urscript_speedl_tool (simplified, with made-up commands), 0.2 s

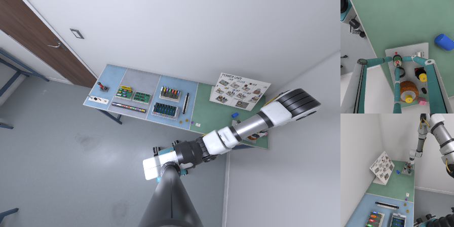R 598 1015 219, 2 100 2, 88 -3 48, 35, tips 0 -24 200, 21 13 200, -20 12 200. Base. Camera 1926, -1 93 36, 100 1 0

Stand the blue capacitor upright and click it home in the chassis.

speedl(in_tool([0.030, 0.035, -0.085, 0.01, 0.01, -0.24]), a=5)
rq_move(204)
set_thumb([0.000, 0.000, 0.000])
set_index([0.000, 0.000, 0.000])
set_middle([0.000, 0.000, 0.000])
set_base([0.000, 0.000, 0.00])
